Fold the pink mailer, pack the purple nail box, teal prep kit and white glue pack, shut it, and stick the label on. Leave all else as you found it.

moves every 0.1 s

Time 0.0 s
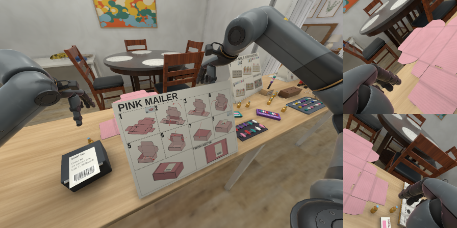C537 R537548363501600500480500598096t517487622i529606624m506607625r482607621e607538292 L413567340500600499521499402096t517513622i529394623m506393625r482393621e377567251 E488537

hold
R500499500 L500499500
R500496500e500496500 L500496500e500496500
R500492500e500491500 L500492500e500492500
R500487499e500487500 L500488500e500488500
R500484499e500484500 L500485499e500484500
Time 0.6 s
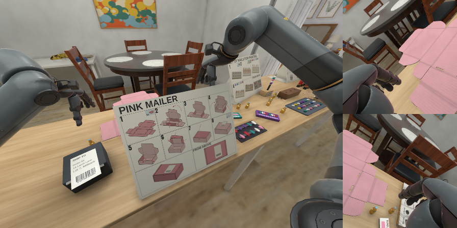C538 R537548363501600500480500598096t517487622i529606624m506607625r482607621e607538292 L413567340500600499521499402096t517513622i529394623m506393625r482393621e377567251 E488537

R500481500e500481500 L500481499e500481500
R500478500e499480501 L500477500e500479501
R500475500e499480502 L500475500e500478502
R500477499e499479501 L500477500e500478501
R500478499e500479500 L500478500e500479501
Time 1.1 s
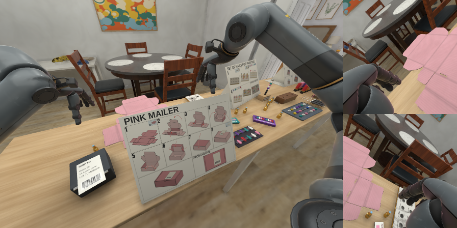C537 R537547363501600500480500598096t517487622i529606624m506607625r482607621e606538292 L413565340500600499521499402096t517513622i529394623m506393625r482393621e377566252 E488537

R500481500e500481500 L500481500e500481500
R500481500e500481500 L500480500e500481500
R500482500e500481500 L500482500e500481500
R500480500e500480500 L500480500e500481500
R500480500e500480500 L500480499e500481500
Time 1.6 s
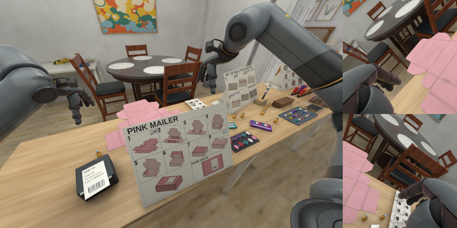C538 R537547363501600500480500598096t517487622i529606624m506607625r482607621e606538292 L413565341500600499521499402096t517513622i529394623m506393625r482393621e377566252 E488537

R500481500e500481500 L500481499e500481500
R500481500e500482500 L500482500e500481500
R500481500e500481500 L500481500e500481500
R500481500e500481500 L500480500e500481500
R500481499e500481500 L500481500e500481500
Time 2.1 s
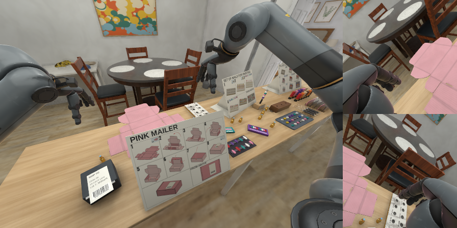C538 R537547363501600500480500598096t517487622i529606624m506607625r482607621e606538292 L413565340500600499521499402096t517513622i529394623m506393625r482393621e377566252 E488537

R500480499e500481500 L500481500e500481500
R500480500e500481500 L500481500e500481500
R500482500e501481500 L500482500e500482499
R500481500e501480499 L500480500e500480499
R500479500e500478500 L500478499e500478500
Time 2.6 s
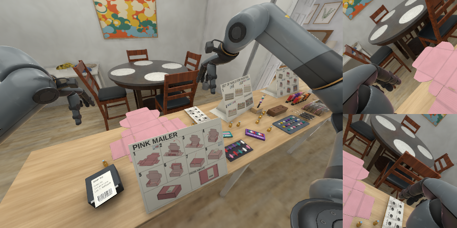C538 R537547363501600500480500598096t517487622i529606624m506607625r482607621e606538292 L413565340500600499521499402096t517513622i529394623m506393625r482393621e377566252 E488537

R500477500e500478500 L500477499e500478500
R500478500e500479500 L500478500e500479500
R500478500e500479500 L500479500e500479500
R500480500e500479500 L500480500e500479500
R500480500e500479499 L500480500e500479500
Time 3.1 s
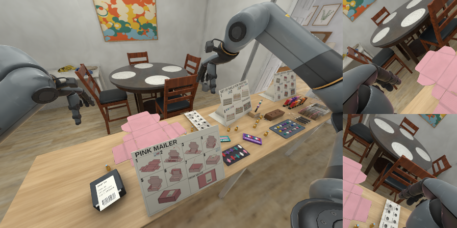C538 R537547363501600500480500598096t517487622i529606624m506607625r482607621e606538292 L413565340500600499521499402096t517513622i529394623m506393625r482393621e377566252 E488537

R500482499e501481499 L500482500e500481500
R500481499e500481500 L500481500e500481500
R500480500e500481500 L500480500e500481500
R500480500e500481500 L500480500e500481500
R500481500e500481500 L500481500e500481500
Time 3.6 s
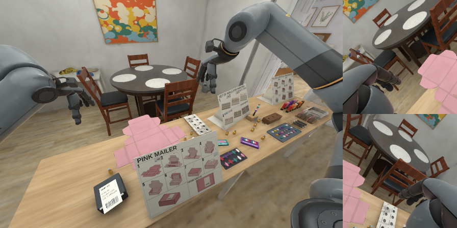C537 R537547363501600500480500598096t517487622i529606624m506607625r482607621e606538292 L413565341500600499521499402096t517513622i529394623m506393625r482393621e377566252 E488537

R500481500e500481500 L500481499e500481500
R500482500e500482500 L500482499e500482499
R500484500e501482499 L500484500e500482499
R500488500e502483498 L500487500e500484498
R501492500e502489498 L500492500e500489498
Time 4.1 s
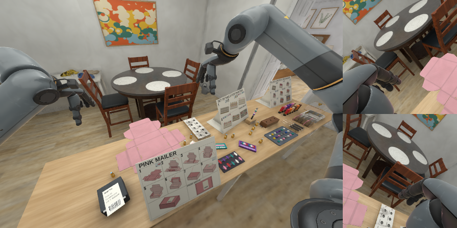C537 R537548363501600500480500598096t517487622i529606624m506607625r482607621e607538292 L413567340500600499521499402096t517513622i529394623m506393625r482393621e377566251 E488537

R500495499e501495499 L501496500
R500498500
hold
hold
hold
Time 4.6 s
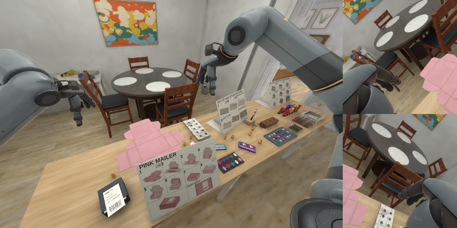C538 R537549363501600500480500598096t517487622i529606623m506607625r482607621e607538291 L413567340500600499521499402096t517513622i529394623m506393625r482393621e377567251 E488537

R500499499
B501500496
B504500487
B508500473
R502501502 B512500460
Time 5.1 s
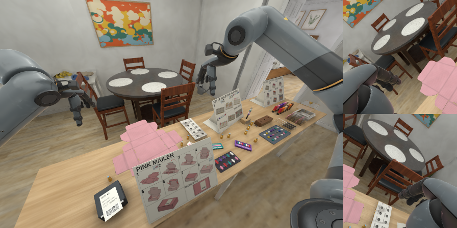C537 R537548363501600500480500598096t517487622i529606624m506607625r482607621e606538293 L413567341500600500521500402096t517513622i529394623m506393625r482393621e377567249 E488537

L502500503 B515499448
R503501502 L503500503 B518499439
B521499432
B523498427
R501500500 L501500500 B523498424
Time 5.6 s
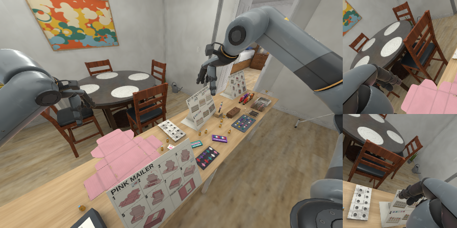C537 R538548363501600500480500598096t517487622i529606623m506607625r482607621e605538293 L413567341500600499521499402096t517513622i529394623m506393625r482393621e377567246 E488537

B523498423
B522498427
R501499499 B521498430
L500499499 B520499437
B517499446
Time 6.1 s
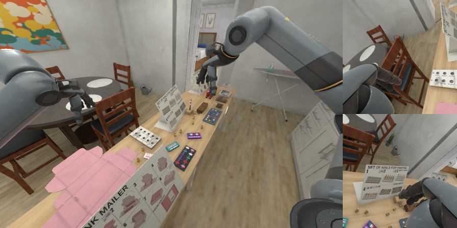C538 R538549363501600500480500598096t517487622i529606623m506607625r482607621e605538292 L413567341500600499521499402096t517513622i529394623m506393625r482393621e376567248 E488537

R498499499 B514499456
B510499467
L499499497 B506500480
R499499498 L498499497 B504500493
B511500499
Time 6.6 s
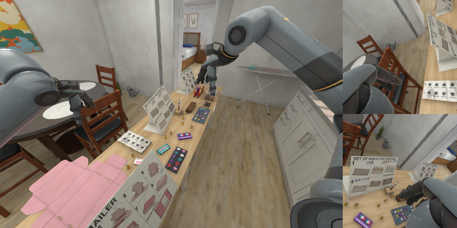C537 R537548363501600500480500598096t517487622i529606623m506607625r482607621e606538291 L413567341500600499521499402096t517513622i529394623m506393625r482393621e377567251 E488537

R497499499 B524500501
B536500501
B540500501
B535500501
B523500501
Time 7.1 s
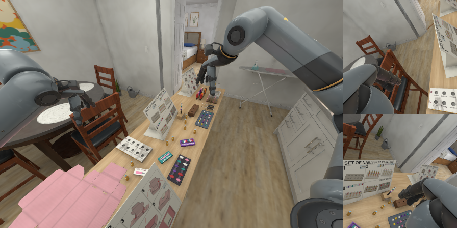C538 R537550363501600499480501598096t517487622i529606623m506607625r482607621e607538287 L413568340500600498521498402096t517513622i529394623m506393625r482393621e378566247 E488537

hold
L502494485
B500500499
B502500499
R501500501 B503500499
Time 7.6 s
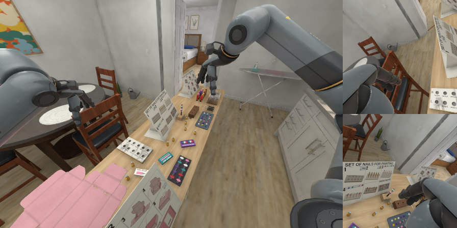C537 R537547363501600501480499598096t517487622i529606623m506607625r482607621e606538295 L413566341500600501521501402096t517513622i529394623m506393625r482393621e376567254 E488537

B504500499
B506500499
B507500500
B507500500
B507500500
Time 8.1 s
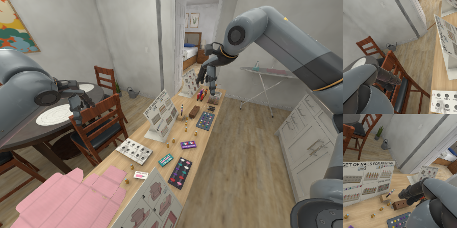C538 R537548363501600500480500598096t517487622i529606623m506607625r482607621e607538291 L413567340500600499521499402096t517513622i529394623m506393625r482393621e377567251 E488537

B508500500
B509500500
B510500500
B510500500
B510500501
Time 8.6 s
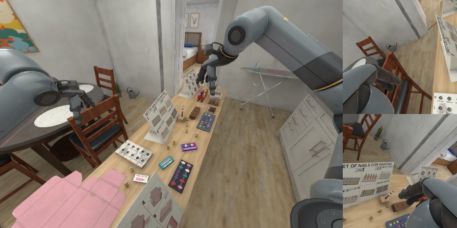C538 R537549363501600500480501598096t517487622i529606623m506607625r482607621e607538290 L413567340500600499521499402096t517513622i529394623m506393625r482393621e377567249 E488537

B510500501
B511500500
B511500500
B511500500
B511500500
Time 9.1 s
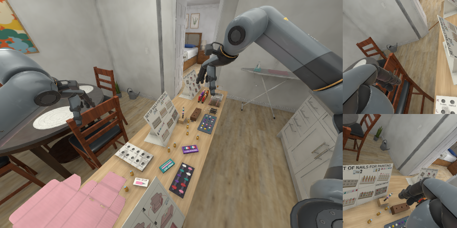C538 R537548363501600500480500598096t517487622i529606623m506607625r482607621e607538291 L413567340500600499521499402096t517513622i529394623m506393625r482393621e377567250 E488537

B511500500
B510500500
B510500500
B510500500
B509500500
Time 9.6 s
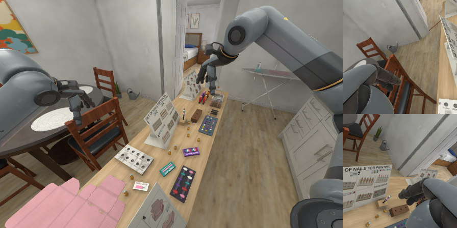C537 R537548363501600500480500598096t517487622i529606623m506607625r482607621e607538291 L413567340500600499521499402096t517513622i529394623m506393625r482393621e377567251 E488537

B509500500
B508500500
B508500500
B507500500
B506500500
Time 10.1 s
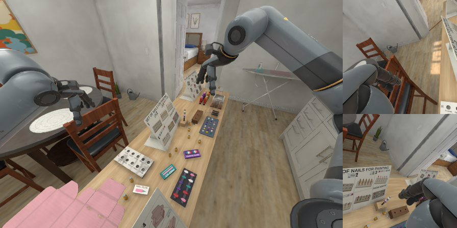C537 R537548363501600500480500598096t517487622i529606623m506607625r482607621e607538291 L413567340500600499521499402096t517513622i529394623m506393625r482393621e377567251 E488537

B505500500
B504500500
B504500500
hold
B502500500
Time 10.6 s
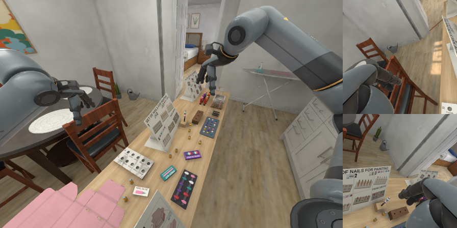C538 R537548363501600500480500598096t517487622i529606623m506607625r482607621e607538291 L413567340500600499521499402096t517513622i529394623m506393625r482393621e377567251 E488537

hold
hold
hold
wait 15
B500500502
B500500510
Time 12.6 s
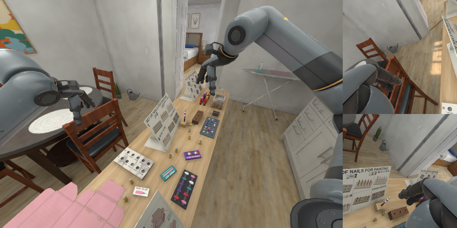C537 R537548363501600500480500598096t517487622i529606623m506607625r482607621e607538292 L413567340500600499521499402096t517513622i529394623m506393625r482393621e377567251 E488537

B500500523
R498500500 L498500499 B500500538
B500500551
B500500561
R497499499 L497500499 B500500567
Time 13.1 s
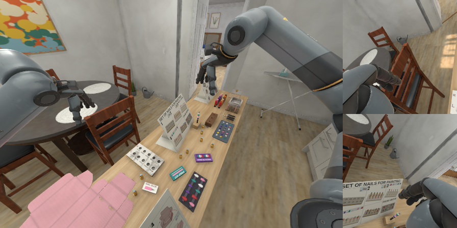C538 R537549363501600500480500598096t517487622i529606623m506607625r482607621e606538292 L413567340500600499521499402096t517513622i529394623m506393625r482393621e377567251 E488537

B500500572
B500500576
R500500499 B500500576
B500500573
B500500569
